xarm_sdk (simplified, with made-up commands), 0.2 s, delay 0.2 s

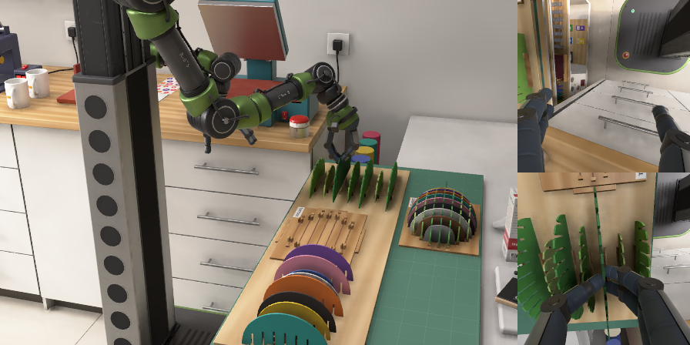R 453 196 114, 0 0 -100, -100 0 0, 0, tips 0 -7 145, 12 7 146, -12 7 146. L 110 223 111, 31 0 -95, -95 0 -31, 126, tips 0 75 145, 12 -74 147, -12 -74 147. Base. Camera 768 -1591 859, -27 87 -40, 96 29 -2
right.set_servo_cartesian([452.5, 195.7, 114.4, 180.0, -0.1, -89.8])
right.set_gripper_position(0)
right.move_thumb(0.0, -7.0, 144.7)
right.move_index(11.5, 7.3, 146.4)
right.move_middle(-11.5, 7.1, 146.3)
left.set_servo_cartesian([110.1, 223.4, 110.6, -162.1, -0.1, -90.0])
left.set_gripper_position(850)
left.move_thumb(0.0, 75.2, 145.4)
left.move_index(11.5, -74.1, 146.5)
left.move_middle(-11.5, -74.1, 146.5)
base.move(0.0, 0.0, 0.0)

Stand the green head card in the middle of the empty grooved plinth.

right.set_servo_cartesian([454.8, 86.9, 117.4, 178.4, 0.1, -89.8])
right.move_thumb(0.0, 9.7, 135.7)
right.move_index(11.5, -7.6, 139.5)
right.move_middle(-11.5, -6.4, 139.9)
left.set_servo_cartesian([110.0, 222.6, 110.8, -162.0, 0.0, -90.0])
base.move(0.0, -0.1, 0.0)
